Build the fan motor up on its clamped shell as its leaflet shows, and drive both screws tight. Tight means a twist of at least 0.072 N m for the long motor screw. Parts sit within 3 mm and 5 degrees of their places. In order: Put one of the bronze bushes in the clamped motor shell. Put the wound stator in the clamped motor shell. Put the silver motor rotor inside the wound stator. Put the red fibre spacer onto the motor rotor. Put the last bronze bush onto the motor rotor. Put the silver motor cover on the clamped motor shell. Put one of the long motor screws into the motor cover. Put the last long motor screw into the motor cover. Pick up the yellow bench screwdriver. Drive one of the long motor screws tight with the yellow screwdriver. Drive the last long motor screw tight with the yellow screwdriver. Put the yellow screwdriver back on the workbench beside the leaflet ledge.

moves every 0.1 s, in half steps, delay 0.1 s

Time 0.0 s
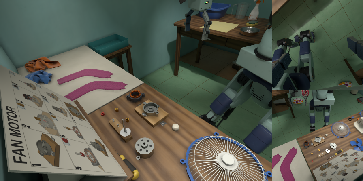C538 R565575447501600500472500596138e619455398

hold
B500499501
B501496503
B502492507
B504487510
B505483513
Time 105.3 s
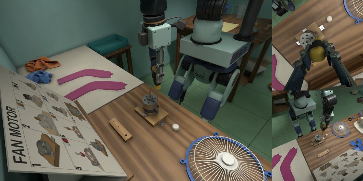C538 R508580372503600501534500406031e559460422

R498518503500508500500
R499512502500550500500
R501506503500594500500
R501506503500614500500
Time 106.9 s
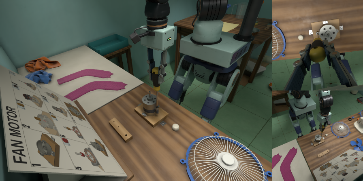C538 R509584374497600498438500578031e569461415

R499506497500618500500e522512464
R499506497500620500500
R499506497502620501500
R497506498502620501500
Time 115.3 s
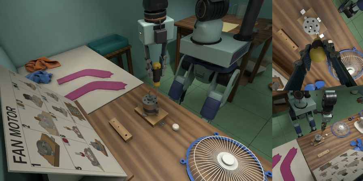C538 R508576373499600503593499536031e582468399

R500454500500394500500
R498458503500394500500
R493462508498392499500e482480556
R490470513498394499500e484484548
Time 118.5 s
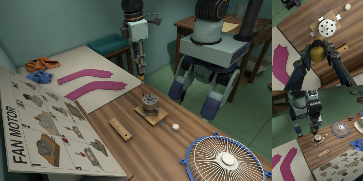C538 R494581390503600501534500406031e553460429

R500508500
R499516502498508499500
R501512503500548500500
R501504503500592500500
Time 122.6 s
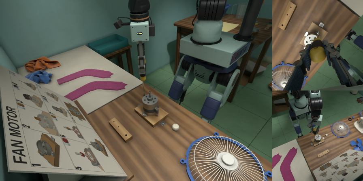C538 R496581391497600500495499600031e562460421

R499500502499382502500
R499498502499382502500
R499498502501382503500
R497500501502384501500
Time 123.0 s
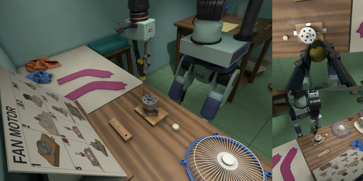C538 R495581391498600498418499558031e560459425

R497500501500384500500
R497500501500382500500
R498500499499382502500e493502501
R499500497499382502500
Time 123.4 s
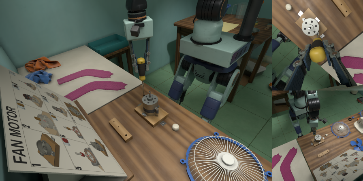C538 R495581391500600497404499473031e558459427

R499500497502382501500
R498498499502382501500
R499498497500384500500
R499500497499382502500
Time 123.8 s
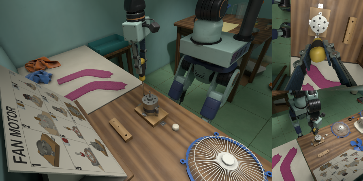C538 R495581391502600499461500408031e556460427

R499502497499388502500
R498506499500432500500
R500512500500486500500
R500510500500546500500
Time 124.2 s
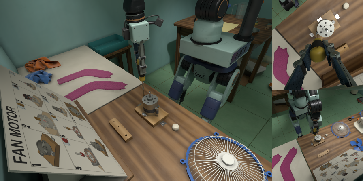C538 R494582390503600500533499406031e553460428

R501506503498594499500
R501502503498614499500
R502502501500618500500
R502502501500618500500
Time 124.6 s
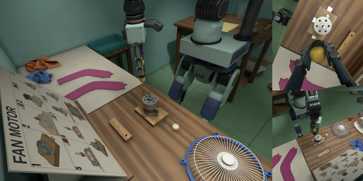C538 R494583391502600498477499403031e554460427

R502502501500618500500e514498487
R502502501498618499500
R500502500500618500500
R500502500498618499500
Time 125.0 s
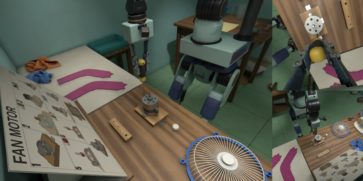C538 R495583391500600497410499457031e557460425

R500502500498618499500
R501502498500618500500
R502502497500616500500
R501504498500618500500e515504478
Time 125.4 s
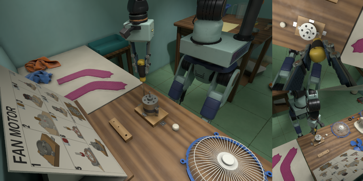C538 R495583391498600498410500544031e559460423

R501504498500618500500
R501504498500618500500
R499504497500618500500
R498504499500618500500
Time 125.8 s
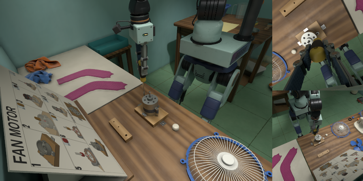C538 R496583391497600500479499598031e562460419

R498504499500618500500
R498504499500618500500e513512461
R498504499500618500500
R498504496503616499500
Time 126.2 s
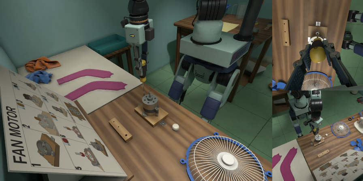C538 R495583391499600501563500578031e564462413

R498504496501610498500
R498504499500570500500
hold
hold
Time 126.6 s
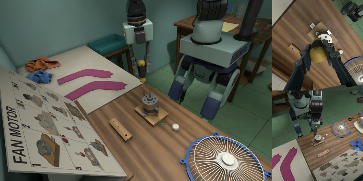C538 R495583390501600503599499515031e566465406

R500504500500500500500
hold
hold
R500496500
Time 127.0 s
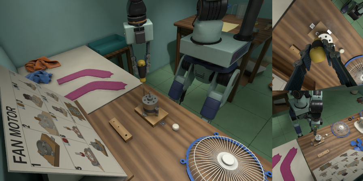C538 R495583390501600503599499513031e567465406

R500490500500490500500
R502490501500450500500
R502494501500406500500
R502498501499384502500
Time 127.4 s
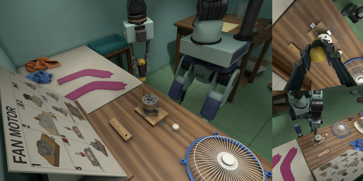C538 R495582390500600503596499529031e567464408

R502500504499382502500
R502500504500382500500
R501498503500384500500
R499498502500382500500
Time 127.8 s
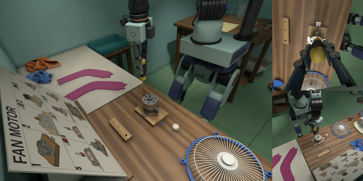C538 R496582391498600502539499592031e564461416

R501500503500382500500
R500500500499382502500e496496516
R499500502499382502500
R499498502502382501500
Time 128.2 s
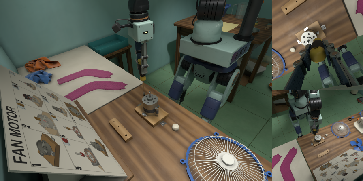C538 R495582391498600499452500588031e562460421

R496498502502382501500
R497500501500382500500
R499500502499382502500
R498500499499382502500
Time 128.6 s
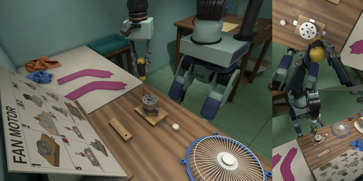C538 R495581391499600498402499518031e560459424

R498500499500382500500
R498500499500384500500
R498498499499384502500
R499498497499382502500
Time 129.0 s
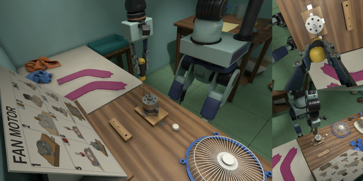C538 R495582391501600498425500434031e557459426

R499500497500380500500
R499500497502380501500
R499500497499390502500e496502500
R499506497499432502500
